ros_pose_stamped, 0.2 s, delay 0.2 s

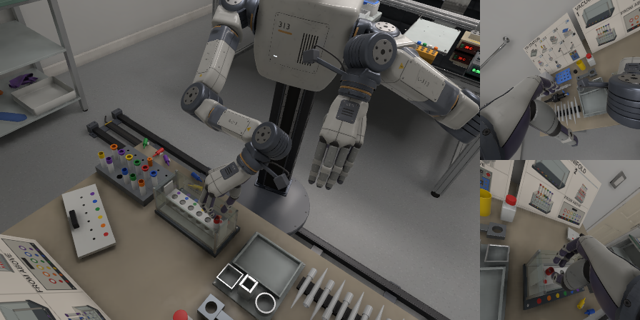R 631 -20 924, 11 -7 -99, 69 -72 13, 16, tips 14 31 124, 24 62 125, 7 62 125, -10 40 61, -21 39 55. L 565 174 1131, 0 0 -100, -100 0 0, 96, tips 15 12 123, 21 -106 124, 4 -106 125, -13 -107 122, -28 -104 102. Camera 1085 157 1593, -68 -20 -71, -37 92 9
right_pose: {position: {x: 0.6311, y: -0.0200, z: 0.9245}, orientation: {x: 0.926, y: 0.372, z: 0.039, w: 0.052}}
right_gripper: {position: 0.0157}
right_thumb: {thumb_x: 0.0145, thumb_y: 0.0314, thumb_z: 0.1242}
right_index: {index_x: 0.0241, index_y: 0.0619, index_z: 0.1249}
right_middle: {middle_x: 0.0069, middle_y: 0.0621, middle_z: 0.1252}
right_ring: {ring_x: -0.0098, ring_y: 0.0401, ring_z: 0.0614}
right_little: {little_x: -0.0214, little_y: 0.0390, little_z: 0.0552}
left_pose: {position: {x: 0.5652, y: 0.1743, z: 1.1306}, orientation: {x: 0.707, y: -0.707, z: 0.001, w: 0.000}}
left_gripper: {position: 0.0960}
left_thumb: {thumb_x: 0.0151, thumb_y: 0.0120, thumb_z: 0.1231}
left_index: {index_x: 0.0211, index_y: -0.1057, index_z: 0.1242}
left_middle: {middle_x: 0.0040, middle_y: -0.1062, middle_z: 0.1253}
left_ring: {ring_x: -0.0125, ring_y: -0.1069, ring_z: 0.1215}
left_little: {little_x: -0.0281, little_y: -0.1044, little_z: 0.1022}

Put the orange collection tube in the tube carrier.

right_pose: {position: {x: 0.6300, y: -0.0295, z: 0.9326}, orientation: {x: 0.920, y: 0.386, z: 0.040, w: 0.051}}
right_gripper: {position: 0.0266}
right_thumb: {thumb_x: 0.0155, thumb_y: 0.0254, thumb_z: 0.1242}
right_index: {index_x: 0.0241, index_y: 0.0679, index_z: 0.1256}
right_middle: {middle_x: 0.0059, middle_y: 0.0682, middle_z: 0.1252}
right_ring: {ring_x: -0.0098, ring_y: 0.0406, ring_z: 0.0654}
right_little: {little_x: -0.0214, little_y: 0.0394, little_z: 0.0592}
left_pose: {position: {x: 0.5652, y: 0.1742, z: 1.1309}, orientation: {x: 0.707, y: -0.707, z: 0.001, w: 0.000}}
